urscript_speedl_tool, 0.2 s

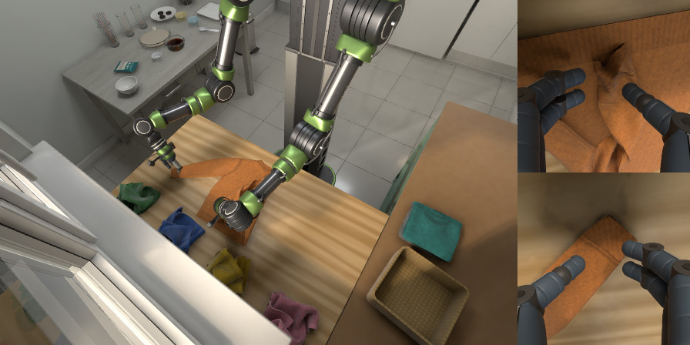R -445 981 653, 0 100 0, -79 0 61, 36, tips 0 -27 145, 12 26 147, -12 26 147. L -197 989 412, -14 98 14, -67 -20 71, 36, tips 0 27 145, 12 -26 146, -12 -26 146. Base. Camera 1833, -6 85 53, 100 7 0

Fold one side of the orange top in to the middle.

speedl(in_tool([0.000, 0.000, 0.000, 0.00, 0.00, 0.00]), a=5) # right
rq_move(182) # right
set_thumb([0.000, 0.000, 0.000]) # right
set_index([0.000, 0.000, 0.000]) # right
set_middle([0.000, 0.000, 0.000]) # right
speedl(in_tool([-0.004, 0.018, -0.100, 0.23, 0.03, -0.13]), a=5) # left
rq_move(182) # left
set_thumb([0.000, 0.000, 0.000]) # left
set_index([0.000, 0.000, 0.000]) # left
set_middle([0.000, 0.000, 0.000]) # left
set_base([0.000, 0.000, 0.00])
